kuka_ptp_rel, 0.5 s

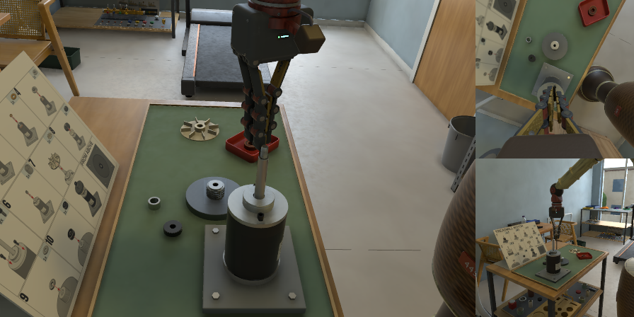R joints 14 11 28 88 0 53 64, 589 -136 256, 0 0 -100, -98 -21 0, 4. Torso joints 248. Base. Camera 790 340 568, -27 -77 -57, -95 29 6

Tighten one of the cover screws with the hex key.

PTP_REL {A1 -0.61, A2 0.20, A3 -0.03, A4 -0.36, A5 0.11, A6 -0.14, A7 -63.87}
GRIP(0.1)
